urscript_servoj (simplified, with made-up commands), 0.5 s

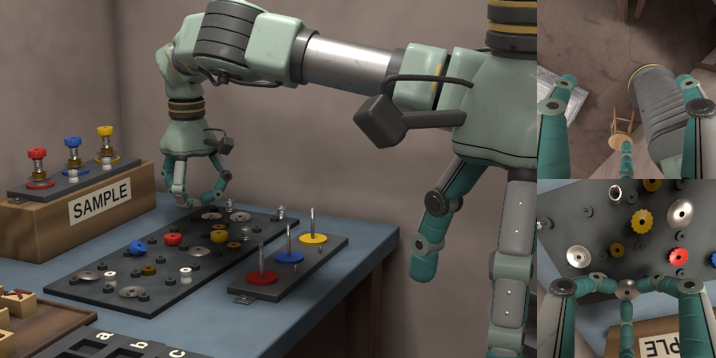R joints 111 49 98 66 41 89 62, 173 -778 50, 0 0 -100, 94 -33 0, 29, tips 0 -22 132, 20 11 132, -20 11 132. L joints 116 25 -86 98 -108 126 -58, 444 86 259, 0 0 -100, 0 -100 0, 142, tips 0 82 147, 71 -41 147, -71 -41 147. Torso joints 253. Base. Camera 826 362 468, -56 -78 -28, -81 59 -2
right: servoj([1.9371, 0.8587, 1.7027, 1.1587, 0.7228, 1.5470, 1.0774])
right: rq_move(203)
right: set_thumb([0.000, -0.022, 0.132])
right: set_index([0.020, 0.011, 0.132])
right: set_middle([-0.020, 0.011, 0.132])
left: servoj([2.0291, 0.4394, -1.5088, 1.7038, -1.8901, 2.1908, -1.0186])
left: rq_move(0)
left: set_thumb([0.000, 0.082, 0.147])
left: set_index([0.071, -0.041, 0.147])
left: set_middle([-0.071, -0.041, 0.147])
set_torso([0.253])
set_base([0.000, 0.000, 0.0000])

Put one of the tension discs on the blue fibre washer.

right: servoj([2.1216, 0.5796, 1.6058, 1.7237, 0.7514, 1.3932, 0.7448])
right: rq_move(229)
right: set_thumb([0.000, -0.019, 0.130])
right: set_index([0.014, 0.008, 0.129])
right: set_middle([-0.014, 0.008, 0.129])
left: servoj([2.0287, 0.4379, -1.5087, 1.7040, -1.8904, 2.1905, -1.0174])
set_base([0.000, 0.000, 0.0003])
